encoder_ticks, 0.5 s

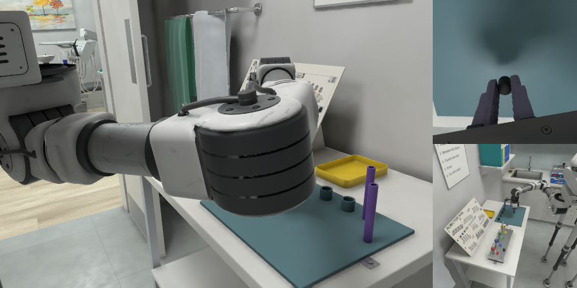R joints 78 96 -84 123 -82 92 40, 624 -107 60, 0 0 -100, 12 -99 0, 17. Torso joints 612. Base. Camera 155 -544 370, 57 76 -32, 79 -61 -5
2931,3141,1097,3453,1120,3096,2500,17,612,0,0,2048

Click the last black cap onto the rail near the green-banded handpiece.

2752,3182,1125,3457,1172,3094,2689,10,612,0,0,2048
